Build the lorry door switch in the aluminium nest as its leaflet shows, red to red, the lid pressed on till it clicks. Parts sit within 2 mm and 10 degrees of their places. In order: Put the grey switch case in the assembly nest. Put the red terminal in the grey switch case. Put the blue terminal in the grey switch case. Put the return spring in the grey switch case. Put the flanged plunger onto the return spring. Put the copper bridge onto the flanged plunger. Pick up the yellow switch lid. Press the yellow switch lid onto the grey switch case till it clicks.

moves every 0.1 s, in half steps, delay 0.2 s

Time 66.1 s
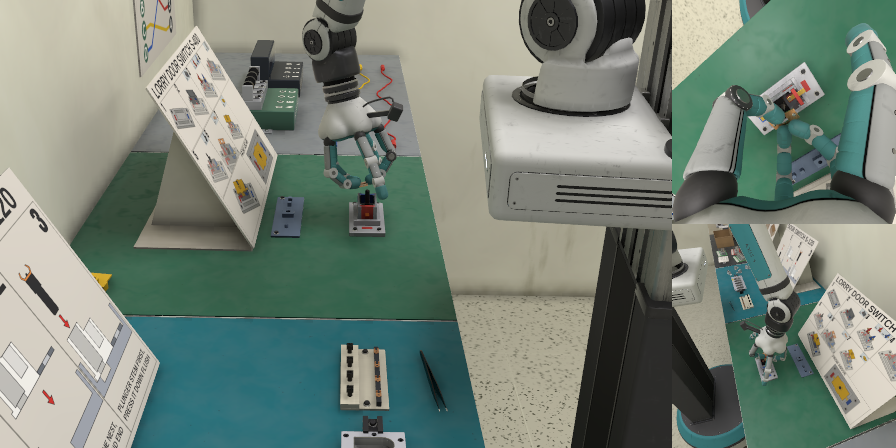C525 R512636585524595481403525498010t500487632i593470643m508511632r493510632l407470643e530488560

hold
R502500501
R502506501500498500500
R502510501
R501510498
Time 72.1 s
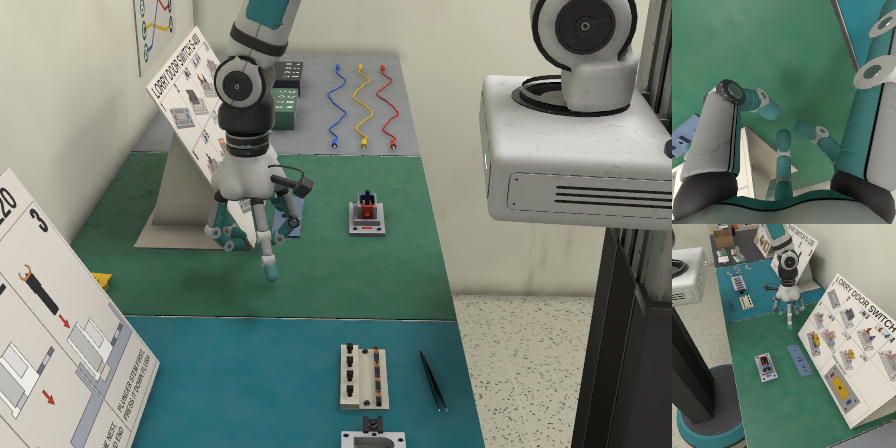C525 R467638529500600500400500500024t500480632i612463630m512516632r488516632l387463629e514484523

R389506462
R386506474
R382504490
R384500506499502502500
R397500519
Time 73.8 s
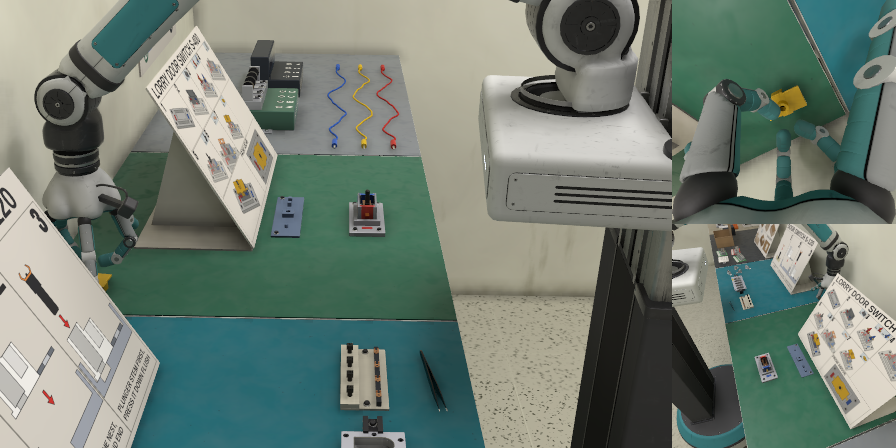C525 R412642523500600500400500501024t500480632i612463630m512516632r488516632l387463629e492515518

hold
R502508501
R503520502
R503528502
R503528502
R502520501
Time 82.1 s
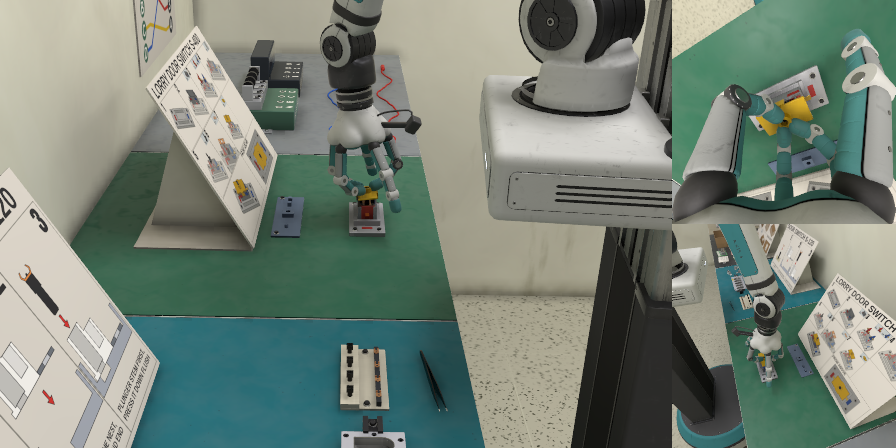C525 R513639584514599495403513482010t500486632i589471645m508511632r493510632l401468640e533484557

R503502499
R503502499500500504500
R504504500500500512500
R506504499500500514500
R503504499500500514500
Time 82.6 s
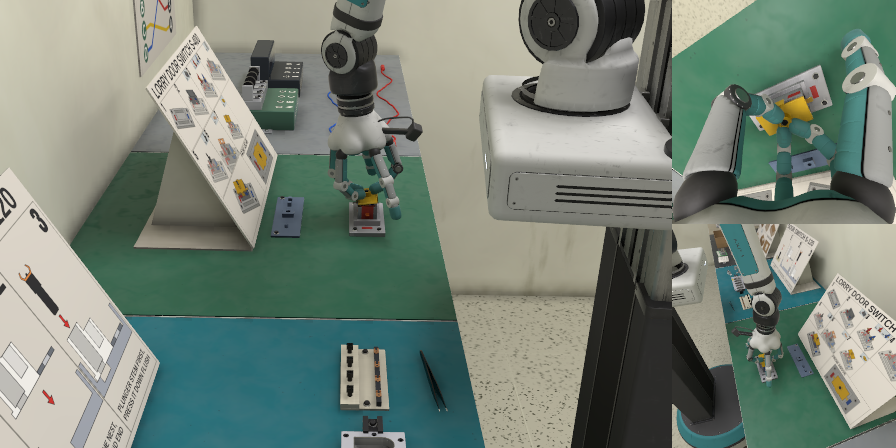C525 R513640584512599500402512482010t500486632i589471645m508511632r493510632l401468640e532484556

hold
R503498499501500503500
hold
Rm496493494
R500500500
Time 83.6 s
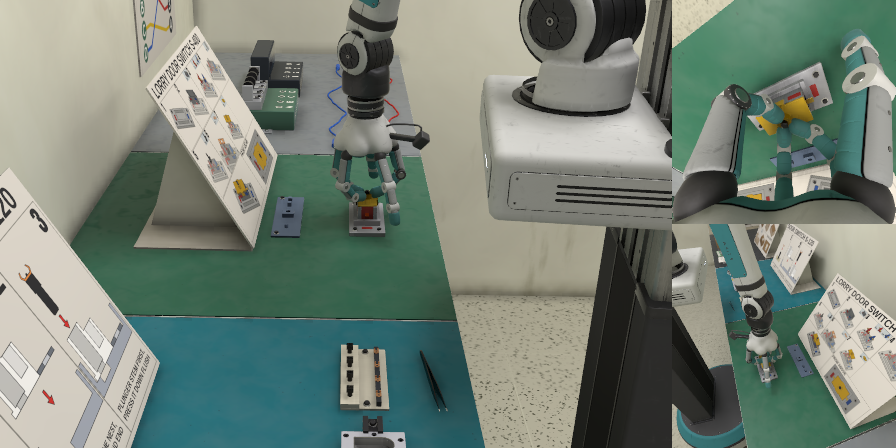C525 R513642584503600500401503485010t500486632i589471645m509511632r493510632l401468640e534483557

R503512499
R503512499m496494496r502497498
hold
R504506498
R504500498
R501494498
R501490498
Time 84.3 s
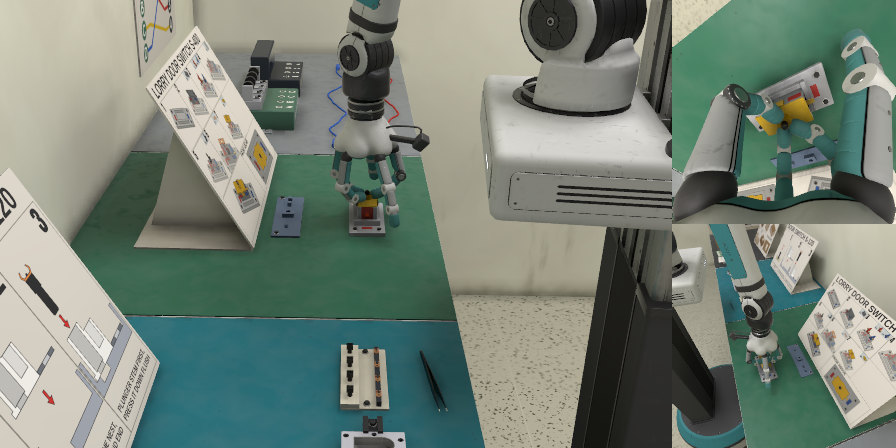C525 R513642584503600500401503485010t500486631i589471645m509511631r493510631l401468640e534484558

R503490499
R503494499
hold
hold
R501502498
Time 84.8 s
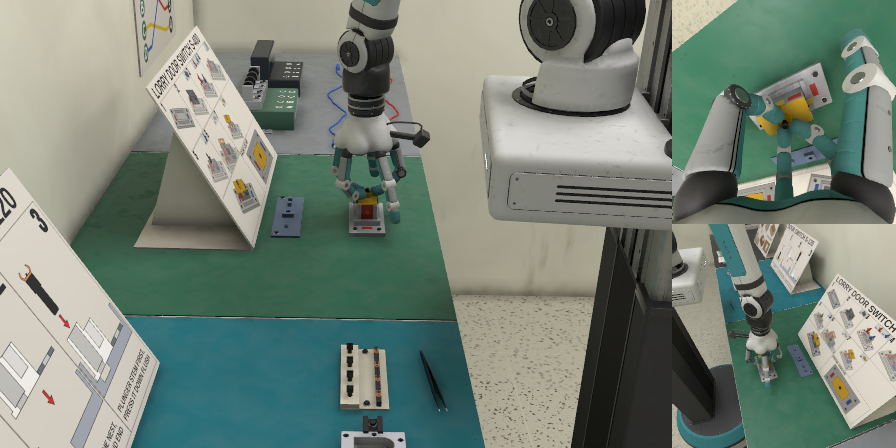C525 R513641584504600500401504485010t500486631i589471645m509511632r493510632l401468640e535483557

R501504498
R501504498
Rt501505496m496495496r502497498
R503500499t500502499m499498499r501499499
Rt500499500m501500500r500501500
Rm501500500
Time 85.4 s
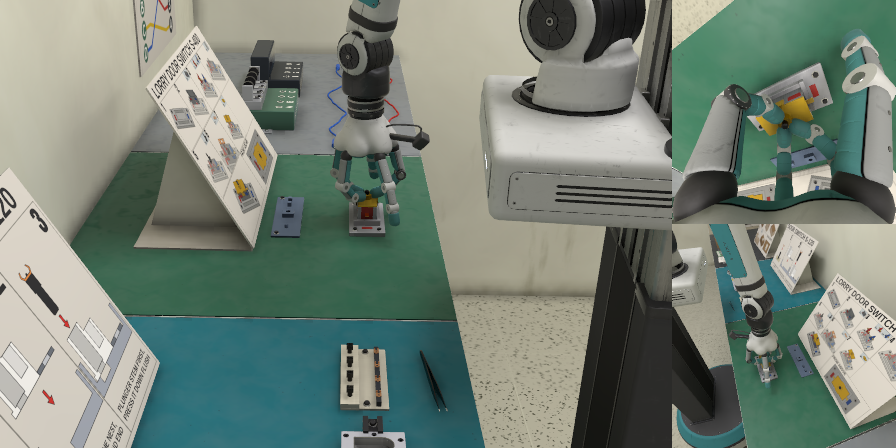C525 R513642584504600500401504485010t500486631i589471645m509511632r493510632l401468640e534483557

Rt500499500m501501500r499501500
Rt500499500
Rt500497500m502503500r498503500
Rt500493500i508497496m504506500r495507500l496499497
Rt500495500i513496492r495507500l494498496
Ri516495489m502503501r497504501l490497491
R500498500i515495489l492497493
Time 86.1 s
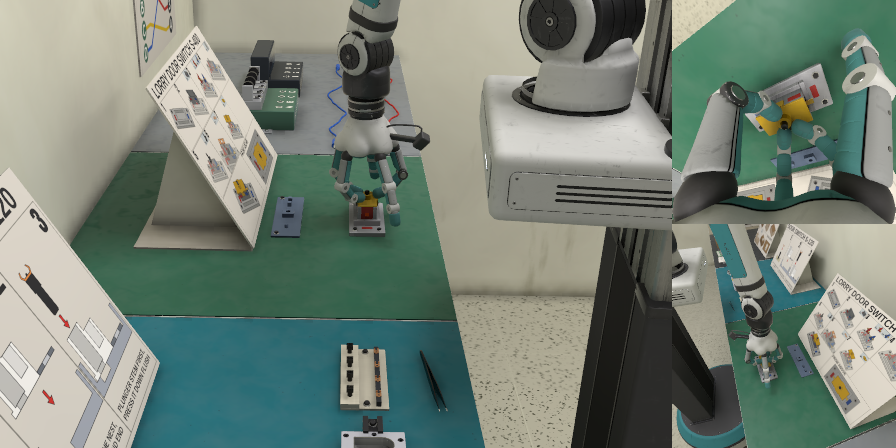C525 R513642584504600500401504485020t500481632i591471645m511514632r490514632l400468640e534484557

R500492500l492497493
R500484500t500498501i506498495m501502501r499501501
R501476498i503499497r499501500l497499497
R504470498
R507468493t500496500m503504500r497504500l499500499
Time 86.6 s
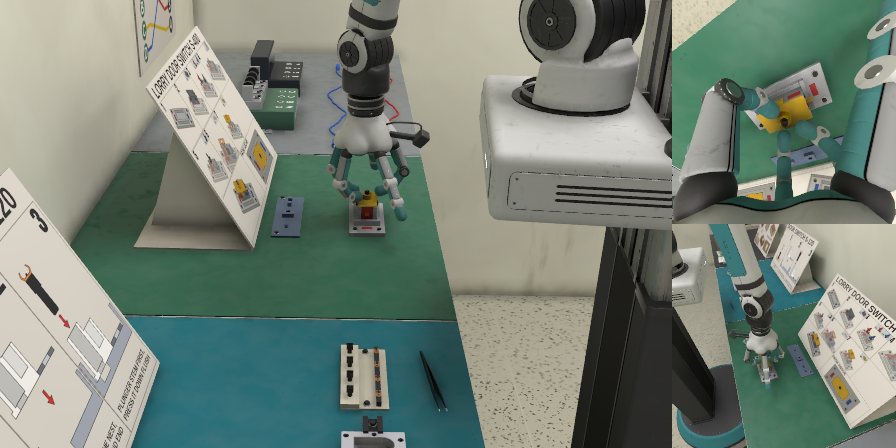C525 R513640584504600500401504485028t500478632i611464631m513518633r487518633l389464630e535483556

R514468485t500492500m504506500r495506500
R526452471t500490502m506508502r494508502
R536432459t500489506m507509506r494509506
R540422452t500489510m506508509r493509510
R538426453t500491510m505506509r496506509
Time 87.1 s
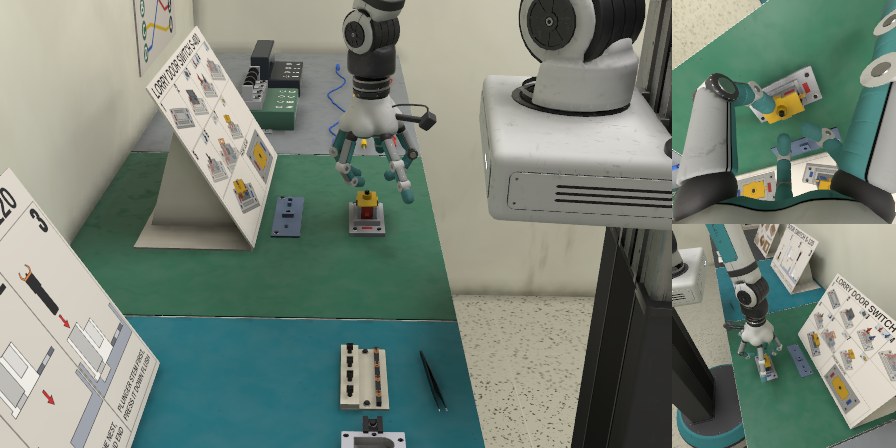C525 R516631581503600500401503485044t500470633i613464629m517524633r482524633l387463629e541475549

R530446465m504505506r496505506
R519468479
R508486491
Rm500501501
Rr500500501
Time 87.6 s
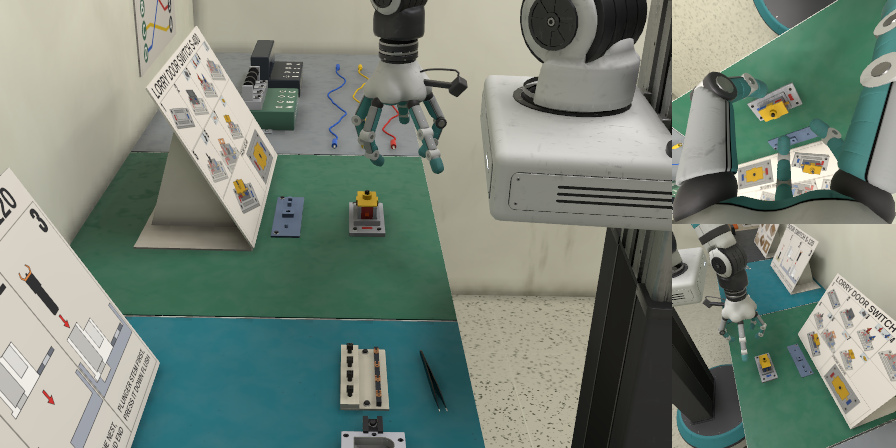C525 R524615571503600501401503485069t500457646i613464629m525534645r475534645l387463629e556464532

hold
hold
hold
hold
hold
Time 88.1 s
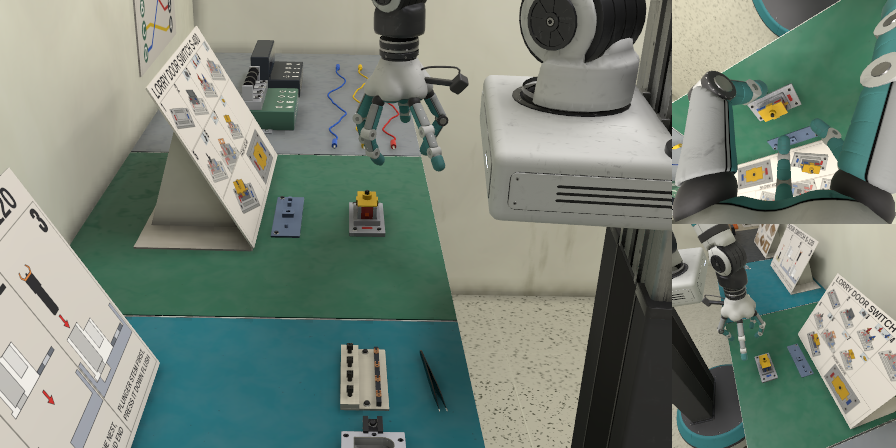C525 R525614571503600500401503485070t500457646i613464629m525535646r475535646l387463629e556464532

hold
hold
hold
hold
hold
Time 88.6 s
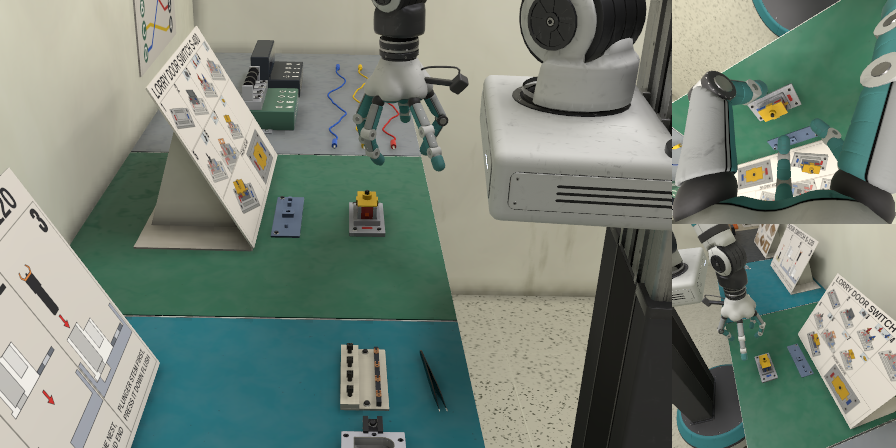C525 R525614571503600500401503485070t500457646i613464629m525535646r475535646l387463629e556464532

done
